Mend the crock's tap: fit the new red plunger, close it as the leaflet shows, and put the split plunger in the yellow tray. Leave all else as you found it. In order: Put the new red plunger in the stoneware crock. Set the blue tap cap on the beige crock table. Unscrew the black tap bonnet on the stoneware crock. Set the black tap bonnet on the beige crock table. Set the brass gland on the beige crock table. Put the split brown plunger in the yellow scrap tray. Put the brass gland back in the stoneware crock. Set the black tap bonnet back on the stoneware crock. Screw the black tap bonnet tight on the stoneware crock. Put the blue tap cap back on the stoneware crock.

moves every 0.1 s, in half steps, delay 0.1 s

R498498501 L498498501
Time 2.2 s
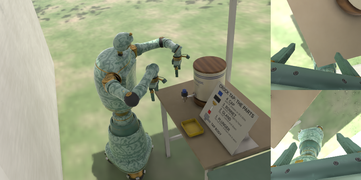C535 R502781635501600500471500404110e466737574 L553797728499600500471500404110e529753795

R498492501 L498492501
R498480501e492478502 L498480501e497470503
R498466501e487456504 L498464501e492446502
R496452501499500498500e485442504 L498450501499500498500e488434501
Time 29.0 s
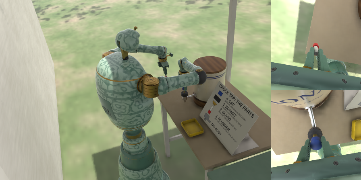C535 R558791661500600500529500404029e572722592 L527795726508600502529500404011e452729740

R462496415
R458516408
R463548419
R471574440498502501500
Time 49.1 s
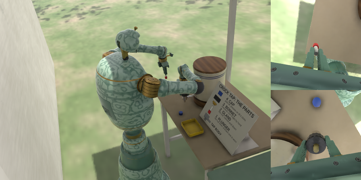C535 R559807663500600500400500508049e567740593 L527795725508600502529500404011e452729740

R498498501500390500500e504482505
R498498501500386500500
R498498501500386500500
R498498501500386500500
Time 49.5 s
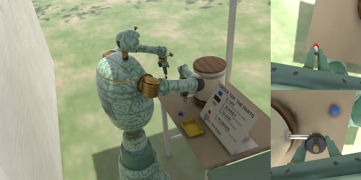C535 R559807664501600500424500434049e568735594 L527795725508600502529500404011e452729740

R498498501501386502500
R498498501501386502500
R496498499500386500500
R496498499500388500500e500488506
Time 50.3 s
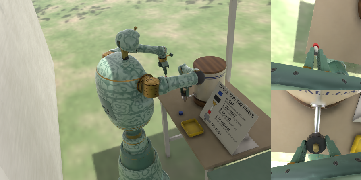C535 R559807664501600500570500429049e569725598 L527795725508600502529500404011e452729740

R498500499501432502500
R497500497501474502500
hold
hold
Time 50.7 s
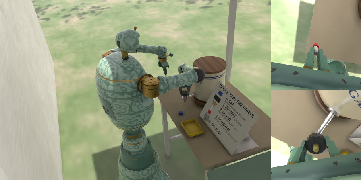C535 R559807664501600500588499453049e569723598 L527795726508600502529500404011e452729740

R499498498500500500500
hold
hold
hold
R499498498500500500500
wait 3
R499498498500500500512
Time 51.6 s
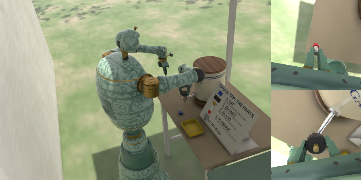C535 R559807664501600500589499454049e569723598 L527795725508600502529500404011e452729740

R499498498500504500500
R497500497501514502500
R498498499501550502500
R499498498500588500500
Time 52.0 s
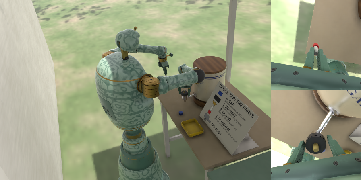C535 R558807664500600500585500447061e569723598 L527795725508600502529500404011e452729740

R500498500498608499500
R498498501500612500500
R498496499500614500500
R499496498500614500500
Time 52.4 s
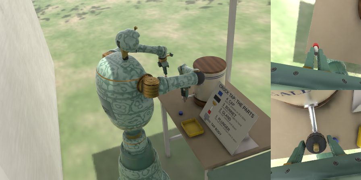C535 R558807664500600500514500401061e569728596 L527795725508600502529500404011e452729740

R499496498500612500500e497532490
R499498498500612500500
R499498498499614498500
R500498500499614498500
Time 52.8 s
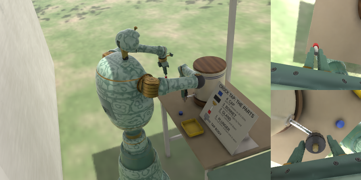C535 R559807664500600500438500422061e569733595 L527795725508600502529500404011e452729740

R498498499500612500500
R499498498500612500500
R499498498500614500500
R500498500499606498500e490536494
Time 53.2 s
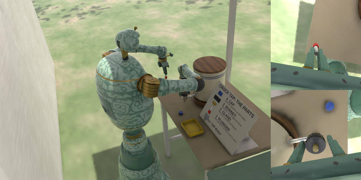C535 R559807663500600500400500491061e568738593 L527795725508600502529500404011e452729740

R498496501499568498500
R498498501500526500500
hold
hold
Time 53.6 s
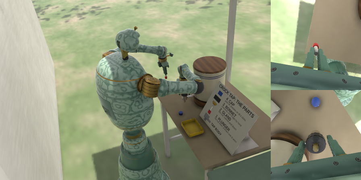C535 R558807664500600500402500522061e567741593 L527795725508600502529500404011e452729740

R499498498500498500476
R499498498500488500500
R499498498500452500500
R498498499500412500500
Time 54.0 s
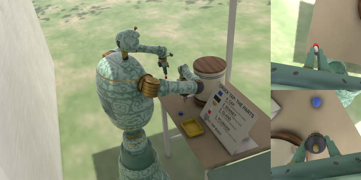C535 R559807664500600500400500508048e567740593 L527795725508600502529500404011e452729740

R498498499500390500500
R498498499500386500500
R498498499500386500500
R498498499500386500500
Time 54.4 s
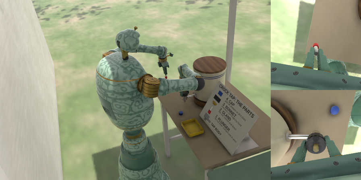C535 R559807664500600500425500434048e569733595 L527795725508600502529500404011e452729740

R498498499500388500500
R498498499501386502500
R498498499501386502500e501486504
R498498499501386502500
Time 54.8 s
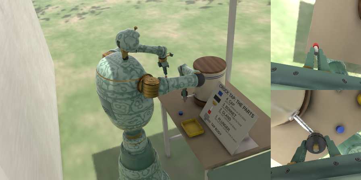C535 R559807664501600500496500400048e569728596 L527795725508600502529500404011e452729740

R498498499501388502500
R498498499501388502500
R498498499501386502500
R498500499501394502500
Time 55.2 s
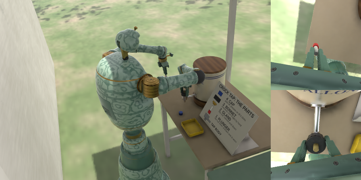C535 R559806664501600500570499429048e569724598 L527795725508600502529500404011e452729740

R498500499501432502500
hold
hold
hold
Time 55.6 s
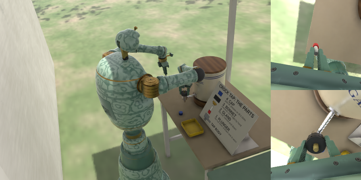C535 R559806664501600500588499453048e569722598 L527795725508600502529500404011e452729740

R499498498500500500500
hold
hold
hold
R499498498500500500500
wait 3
R499498498500502500513
R498500499501512502500
R498500499501550502500
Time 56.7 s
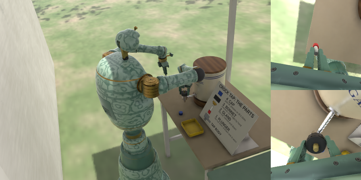C535 R559807664501600500587500450061e569722598 L527795725508600502529500404011e452729740

R499498498500588500500
R500496500500608500500
R500496500500612500500
R499496498500614500500
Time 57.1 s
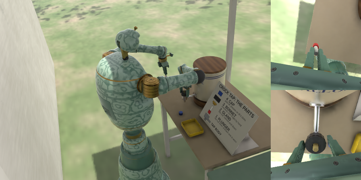C535 R558807664500600500534500406061e569725597 L527795725508600502529500404011e452729740

R499498498500614500500
R499498498500612500500
R498498501500612500500e496532493
R498496501500612500500
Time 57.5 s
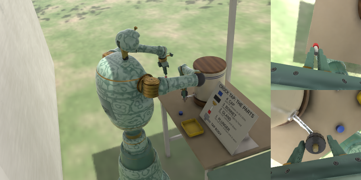C535 R558807664500600500455500411061e569730595 L527795725508600502529500404011e452729740

R499498498500614500500
R499498498499614498500
R499498498500614500500
R498496501500612500500
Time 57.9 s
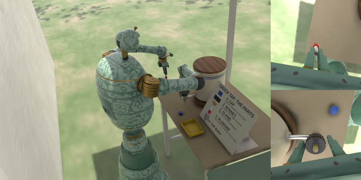C535 R558807664500600500404500471061e568735594 L527795725508600502529500404011e452729740

R499498498500606500500e492534494
R500498500500568500500
hold
R498496501500504500500
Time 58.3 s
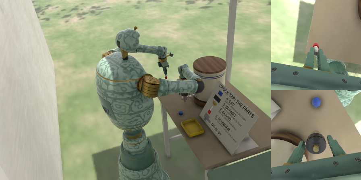C535 R559807663500600500402500522061e567739593 L527795725508600502529500404011e452729740

hold
hold
R499498498499498498476
R499498498499488498500
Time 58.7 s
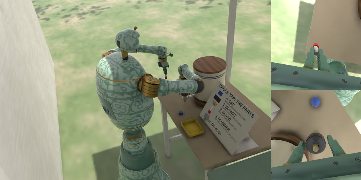C535 R558807663500600500402500521050e567739593 L527795725508600502529500404011e452729740

R500498500500452500500
R498498501500412500500
R498498501500390500500
R498498501500386500500
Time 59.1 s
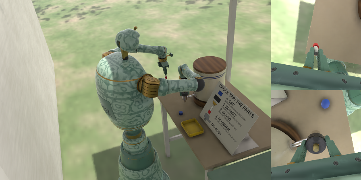C535 R559806664500600500405500470049e568735594 L527795725508600502529500404011e452729740

R498498501500386500500
R498498501500386500500
R498498501500386500500e502486506
R498498499500388500500
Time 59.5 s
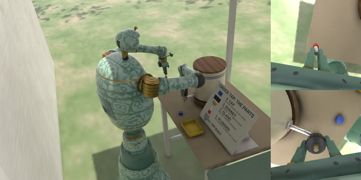C535 R559806664501600500457500410049e569729596 L527795725508600502529500404011e452729740

R498498499500386500500
R498498499500388500500
R498498499500386500500
R498498499500388500500
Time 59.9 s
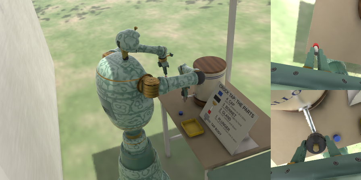C535 R559806664501600500536500407049e569725597 L527795725508600502529500404011e452729740

R498498499500388500500
R498498499501394502500
R498498499501430502500
hold
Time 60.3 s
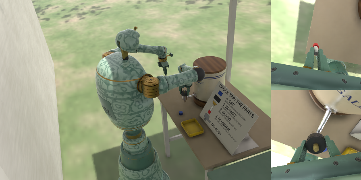C535 R559806664501600500587499452049e569721599 L527795725508600502529500404011e452729740

hold
hold
R499498498500502500512
R499498498500512500500
R499498498501548502500
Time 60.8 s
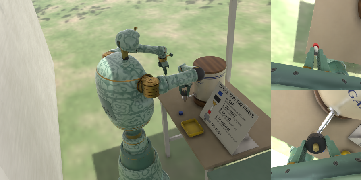C535 R559806664501600500588499452061e569721599 L527795725508600502529500404011e452729740

R499498498501588502500e500526494
R500498500500610500500
R498498499500614500500
R498496499500614500500
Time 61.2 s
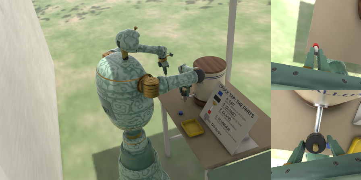C535 R559806664500600500544500410061e569725597 L527795725508600502529500404011e452729740

R499498498500614500500
R500498500499612498500e498530492
R500498500500612500500
R498496499500614500500
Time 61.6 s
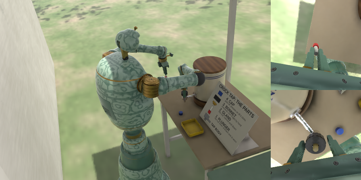C535 R559806664500600500465500406061e569730595 L527795725508600502529500404011e452729740

R498496499500614500500
R498498499500612500500
R500498500499612498500
R500498500499614498500
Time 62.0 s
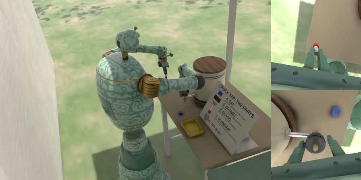C535 R558806664500600500408500461061e569734594 L527795725508600502529500404011e452729740

R500498500500606500500e492534492
R499498498500568500500
hold
R498498499500504500500
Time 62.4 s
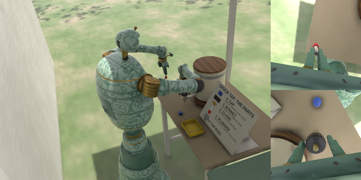C535 R559806664500600500402500521061e568738593 L527795725508600502529500404011e452729740

hold
hold
R500496500500498500476
R500496500500488500500
R500496500500452500500
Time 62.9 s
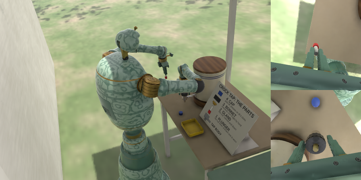C535 R559806664500600500402500521049e568738593 L527795725508600502529500404011e452729740

R500496500500412500500
R500496500502390499500
R498496501502386499500
R498496501500388500500
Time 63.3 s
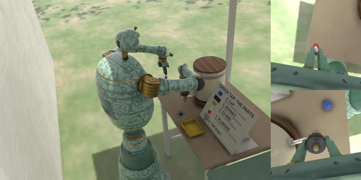C535 R559806664500600500408500460049e569733594 L527795725508600502529500404011e452729740

R498496501500386500500
R498496499500386500500
R498494499500386500500e502486506
R498494499500388500500
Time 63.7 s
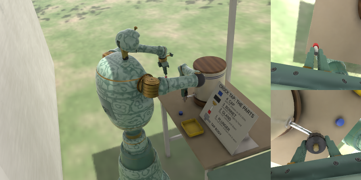C535 R559806664501600500466500406049e569728596 L527795725508600502529500404011e452729740

R498494499501386502500
R498494499501386502500
R498496499500388500500
R498496499500388500500
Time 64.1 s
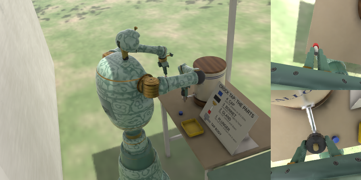C535 R559805664500600500545500411049e569723597 L527795725508600502529500404011e452729740

R498496499500394500500
R499496498500432500500
R499496498500472500500
hold
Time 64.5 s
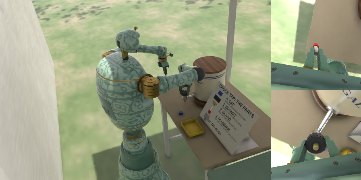C535 R559805664500600500588500452049e569721598 L527795725508600502529500404011e452729740

R500498500
R500494500
R499478498
R499458498
